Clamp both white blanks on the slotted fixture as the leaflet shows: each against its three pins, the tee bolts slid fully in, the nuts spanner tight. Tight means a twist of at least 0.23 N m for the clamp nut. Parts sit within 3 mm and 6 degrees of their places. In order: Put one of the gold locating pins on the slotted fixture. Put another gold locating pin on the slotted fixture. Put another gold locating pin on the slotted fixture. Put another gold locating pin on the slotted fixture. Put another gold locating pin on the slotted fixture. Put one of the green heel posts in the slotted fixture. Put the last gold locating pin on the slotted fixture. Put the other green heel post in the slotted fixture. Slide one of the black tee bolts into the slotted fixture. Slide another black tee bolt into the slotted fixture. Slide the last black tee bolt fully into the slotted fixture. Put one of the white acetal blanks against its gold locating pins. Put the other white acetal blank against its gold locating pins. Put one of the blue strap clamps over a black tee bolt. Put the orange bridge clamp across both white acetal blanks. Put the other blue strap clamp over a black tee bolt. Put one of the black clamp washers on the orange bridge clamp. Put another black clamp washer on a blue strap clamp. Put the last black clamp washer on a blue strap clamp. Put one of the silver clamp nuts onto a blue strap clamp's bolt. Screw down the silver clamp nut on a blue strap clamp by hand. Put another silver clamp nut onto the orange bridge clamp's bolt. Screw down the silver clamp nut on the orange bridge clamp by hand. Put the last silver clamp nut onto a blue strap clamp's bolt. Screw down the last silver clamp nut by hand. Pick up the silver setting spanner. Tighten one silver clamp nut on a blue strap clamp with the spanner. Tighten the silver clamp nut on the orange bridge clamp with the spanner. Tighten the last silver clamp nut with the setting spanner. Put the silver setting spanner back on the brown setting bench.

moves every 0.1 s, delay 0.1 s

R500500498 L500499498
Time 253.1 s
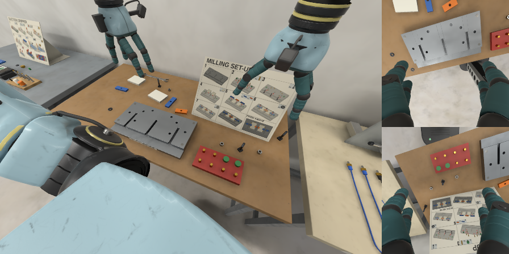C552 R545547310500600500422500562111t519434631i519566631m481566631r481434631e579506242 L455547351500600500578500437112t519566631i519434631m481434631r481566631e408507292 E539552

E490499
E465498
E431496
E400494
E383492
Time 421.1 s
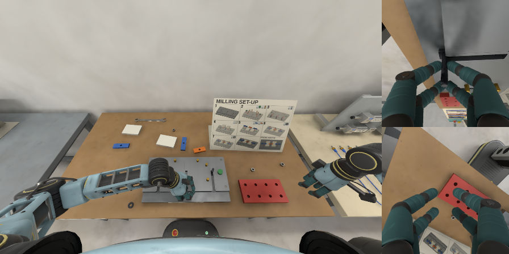C550 R613626286500600500418500443022t519481631i519519631m481519631r481481631e623559212 L499650288544590497507500600006t519510631i519488631m481493630r481507630e402597268 E500550

hold
hold
Lt500502500i500501500m500496501r500504501
Li500501500m500496501r500504501
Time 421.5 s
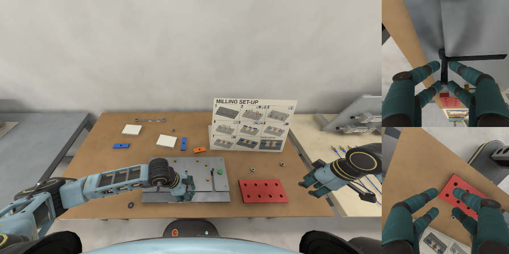C550 R613626286500600500418500443022t519481631i519519631m481519631r481481631e623559212 L499651288544590497507500600013t519514631i519484631m481490630r481510630e402597268 E500550

L499499501m500496501r500504501
L499499506t500501500m500497501r500503501
L499499513
L499499521
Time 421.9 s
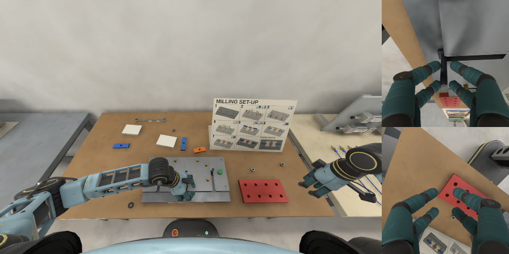C550 R613626286500600500418500443022t519481631i519519631m481519631r481481631e623559212 L499650289544590497507500600014t519515631i519485631m481486631r481514631e402597268 E500550

L499499527e505495513
L499499533
L499500538i500512498
L499501540i500521496
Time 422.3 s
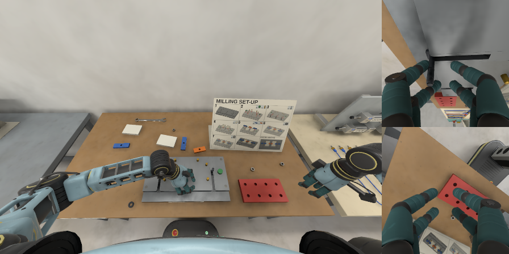C549 R613626287500600500418500443022t519481631i519519631m481519631r481481631e623559213 L499650296544590496508501600035t519515631i519464634m481485631r481515631e403596272 E500550

L499501540i500533494
L499501539i500546492
L498500536i500560490
L498500534i500572487
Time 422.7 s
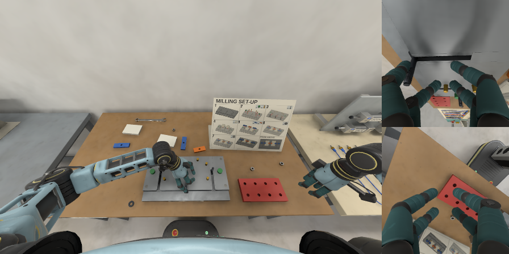C549 R613626287500600500418500443022t519481631i519519631m481519631r481481631e623560214 L499650304543590495507503600060t519515631i519439631m481485631r481515631e406595277 E500550

Li500583482
L504502513i500559482
L502500499i500499500
Li500480510
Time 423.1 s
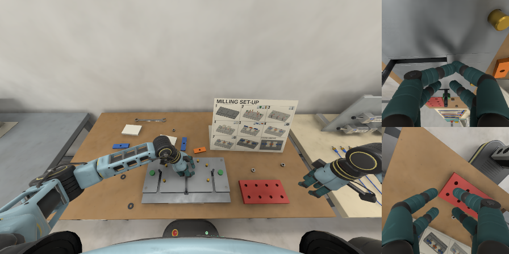C550 R613626286500600499418500443022t519481631i519519631m481519631r481481631e623559210 L499650309544590496508501600000t519517631i519508620m481485631r481515631e407594275 E500550

Li500479510
Li500486506m500499500
hold
hold
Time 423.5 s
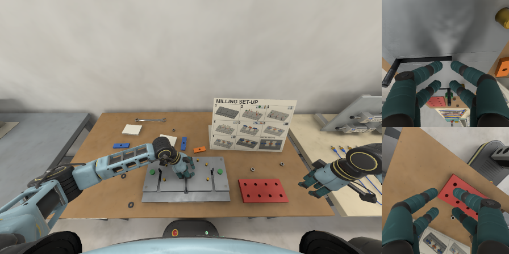C549 R613626287500600500418500443022t519481631i519519631m481519631r481481631e623559212 L499650310544590497507500600012t519516631i519488630m481485631r481515631e407595277 E500550

hold
hold
hold
L499499497
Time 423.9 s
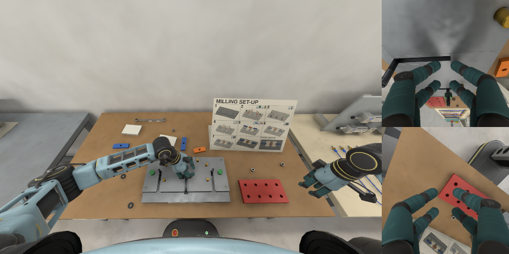C550 R613626286500600500418500443022t519481631i519519631m481519631r481481631e623559211 L499650309544590497507500600014t519516631i519485631m481484631r481515631e407595276 E500550

hold
hold
L499500499
hold
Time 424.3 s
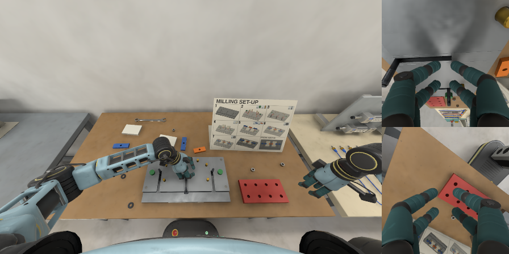C550 R613626286500600500418500443022t519481631i519519631m481519631r481481631e623559211 L499650309544590497507500600014t519516631i519485631m481484631r481515631e407595276 E500550

hold
Lt500504500i500495500m500496500r500505500
hold
hold
Lm500498500
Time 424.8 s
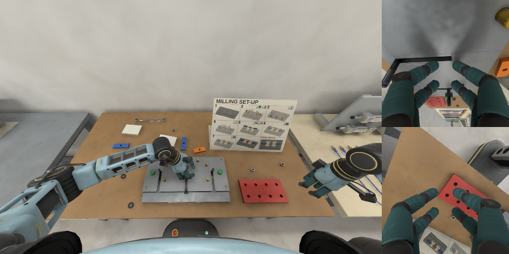C550 R613626286500600500418500443022t519481631i519519631m481519631r481481631e623559211 L499650309544590497507500600021t519519631i519481631m481481631r481519631e407595276 E500550

L499496499
L499489499
L499480499
L499470499
L499465492500499500500
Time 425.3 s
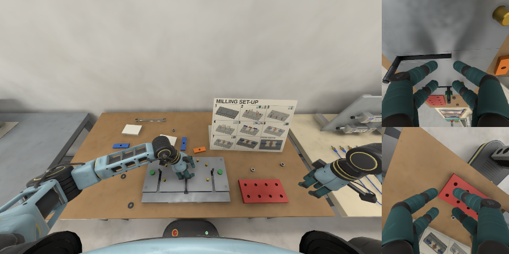C550 R613626286500600500418500443022t519481631i519519631m481519631r481481631e623559211 L499649309544590497507500600023t519520631i519480631m481480631r481520631e406594276 E500550

L499465478500498500500
L499472464500496500500
L499482453500495500500
L499491451500495500500
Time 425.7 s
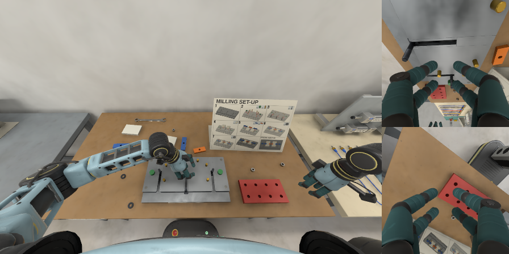C550 R613626286500600500418500443022t519481631i519519631m481519631r481481631e623559211 L499637304544590498505499600023t519520631i519480631m481480631r481520631e404592276 E500550

L499496455499496500500
L499500466
L499505480
L499508490
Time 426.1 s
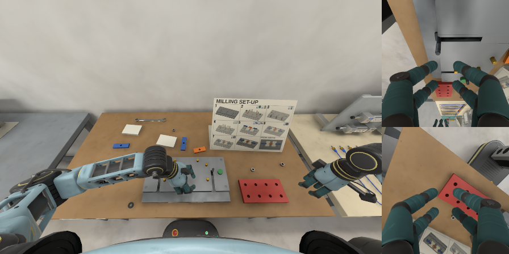C550 R613626286500600500418500443022t519481631i519519631m481519631r481481631e623559212 L499635291544590500500499600023t519520631i519480631m481480631r481520631e401593272 E500550

hold
L499503498
hold
hold
